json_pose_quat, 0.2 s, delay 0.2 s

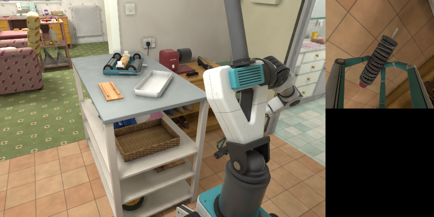R 526 -421 185, 24 4 -97, 95 22 24, 35, tips 0 -38 199, 5 16 194, -6 16 194. Base. Camera -391 587 1245, 77 -42 -49, -47 -88 2
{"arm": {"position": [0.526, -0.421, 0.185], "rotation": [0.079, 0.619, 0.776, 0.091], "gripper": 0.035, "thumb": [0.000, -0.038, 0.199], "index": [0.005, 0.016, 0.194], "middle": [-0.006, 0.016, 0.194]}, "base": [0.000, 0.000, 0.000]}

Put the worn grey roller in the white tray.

{"arm": {"position": [0.527, -0.421, 0.232], "rotation": [0.082, 0.619, 0.776, 0.092], "gripper": 0.020, "thumb": [0.000, -0.001, 0.188], "index": [-0.011, -0.006, 0.184], "middle": [0.010, -0.006, 0.184]}}
